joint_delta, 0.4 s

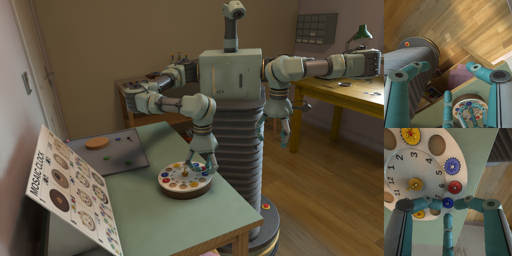R joints 85 20 -88 95 -130 110 114, 499 -51 852, 0 0 -100, -27 96 1, 24, tips 0 -20 132, 18 10 133, -18 10 132. L joints 104 45 -94 122 -113 109 68, 410 189 947, 0 0 -100, 90 44 0, 80, tips 0 48 147, 42 -24 147, -41 -24 146. Torso joints 290. Base. Camera 1308 112 1368, -89 -22 -39, -21 97 -6

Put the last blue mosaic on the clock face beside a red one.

R498588504613499507521500t500500500i500501500m500500500 L500500500500500500501501t500500500i500500500m500501500 B500500500
